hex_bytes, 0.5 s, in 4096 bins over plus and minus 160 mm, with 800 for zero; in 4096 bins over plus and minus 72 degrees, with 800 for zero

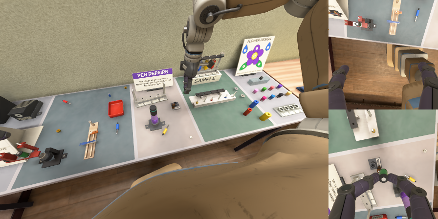R 101 356 383, 0 100 1, 1 1 -100, 12, tips 0 -14 145, 0 14 146. L -377 191 53, 0 100 0, 92 0 38, 126, tips 0 75 146, 0 -74 147. Base. Camera 1356, 0 81 59, 100 0 0

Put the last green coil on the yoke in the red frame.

428BDF6748087FE91EFFF8008008008008008008027F6803800800800000800800800800800800800800800
